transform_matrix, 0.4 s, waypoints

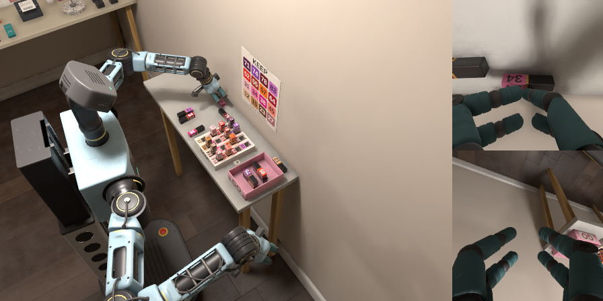R 374 -432 186, 41 22 -88, -48 88 0, 27, tips 19 -22 131, 19 21 131, -19 21 131, -19 -21 131. L 575 346 37, 38 5 -93, -13 99 0, 0, tips 1 0 132, 19 -13 106, -19 -12 105, -19 13 106. Base. Camera 123 -836 1228, 23 58 -78, 91 -42 -4
right matrix: -0.777 -0.476 0.411 0.374 -0.421 0.879 0.224 -0.432 -0.468 0.001 -0.884 0.186; gripper: 0.027; thumb: 0.019 -0.022 0.131; index: 0.019 0.021 0.131; middle: -0.019 0.021 0.131; ring: -0.019 -0.021 0.131
left matrix: -0.918 -0.129 0.376 0.575 -0.119 0.992 0.049 0.346 -0.379 0.000 -0.925 0.037; gripper: 0.000; thumb: 0.001 0.000 0.132; index: 0.019 -0.013 0.106; middle: -0.019 -0.012 0.105; ring: -0.019 0.013 0.106
base: 0.000 0.000 0.000

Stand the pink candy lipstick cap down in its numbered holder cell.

right matrix: -0.777 -0.476 0.411 0.373 -0.420 0.879 0.224 -0.432 -0.468 0.001 -0.884 0.186
left matrix: -0.919 -0.127 0.374 0.523 -0.116 0.992 0.051 0.325 -0.377 0.003 -0.926 0.035; thumb: 0.001 0.002 0.133; middle: -0.019 -0.012 0.106
